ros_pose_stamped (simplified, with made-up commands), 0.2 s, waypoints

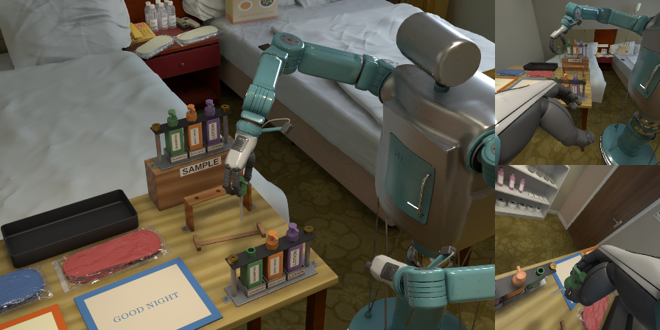R 598 -77 286, 0 0 -100, 85 52 0, 24, tips 15 27 124, 24 65 125, 6 67 125. L 401 320 252, -56 -32 -77, -50 86 0, 58, tips 15 -10 124, 24 -83 125, 7 -83 125. Base. Camera 1083 1096 1220, -33 -76 -56, -92 40 -1
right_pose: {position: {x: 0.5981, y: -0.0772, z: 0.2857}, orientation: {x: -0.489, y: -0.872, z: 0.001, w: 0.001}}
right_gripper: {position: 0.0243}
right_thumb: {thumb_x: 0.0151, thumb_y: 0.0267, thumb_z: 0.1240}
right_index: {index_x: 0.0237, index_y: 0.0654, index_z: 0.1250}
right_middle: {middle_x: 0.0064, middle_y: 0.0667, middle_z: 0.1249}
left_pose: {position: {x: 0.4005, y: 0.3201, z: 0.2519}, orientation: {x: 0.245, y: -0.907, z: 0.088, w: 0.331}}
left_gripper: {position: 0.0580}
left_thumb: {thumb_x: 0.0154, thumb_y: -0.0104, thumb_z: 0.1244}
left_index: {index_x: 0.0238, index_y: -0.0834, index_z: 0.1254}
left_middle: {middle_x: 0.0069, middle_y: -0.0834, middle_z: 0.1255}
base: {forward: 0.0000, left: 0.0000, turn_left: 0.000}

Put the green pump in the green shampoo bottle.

right_pose: {position: {x: 0.6029, y: -0.0254, z: 0.2867}, orientation: {x: -0.466, y: -0.885, z: -0.003, w: 0.001}}
right_gripper: {position: 0.0093}
right_thumb: {thumb_x: 0.0171, thumb_y: 0.0437, thumb_z: 0.1200}
right_index: {index_x: 0.0227, index_y: 0.0574, index_z: 0.1230}
right_middle: {middle_x: 0.0064, middle_y: 0.0597, middle_z: 0.1229}
left_gripper: {position: 0.0584}
left_thumb: {thumb_x: 0.0155, thumb_y: -0.0101, thumb_z: 0.1243}
left_index: {index_x: 0.0237, index_y: -0.0838, index_z: 0.1253}
left_middle: {middle_x: 0.0069, middle_y: -0.0836, middle_z: 0.1255}
base: {forward: 0.0001, left: 0.0000, turn_left: 0.000}
